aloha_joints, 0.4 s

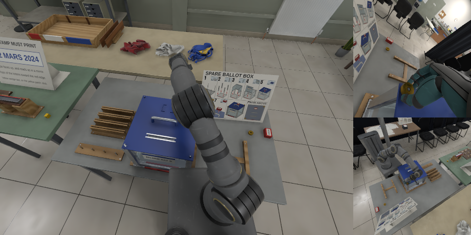R joints -40 46 -35 75 -1 92 135, 474 58 260, 0 0 -100, -60 -80 0, 22, tips 12 22 104, 17 58 105, 3 55 105. Torso joints 579. Base. Head 0 56. Camera 10 160 819, 56 0 -83, 0 -100 0
[-0.703, 0.800, -0.609, 1.314, -0.021, 1.610, 2.360, 0.27, 0.012, 0.022, 0.104, 0.017, 0.058, 0.105, 0.003, 0.055, 0.105, 0.579, 0.000, 0.000, 0.000, -0.001, 0.978]

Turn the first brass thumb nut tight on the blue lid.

[-0.750, 0.743, -0.603, 1.402, -0.112, 1.509, 2.249, 0.35, 0.012, 0.018, 0.104, 0.017, 0.061, 0.105, 0.003, 0.059, 0.105, 0.579, 0.000, 0.000, 0.000, -0.002, 0.978]
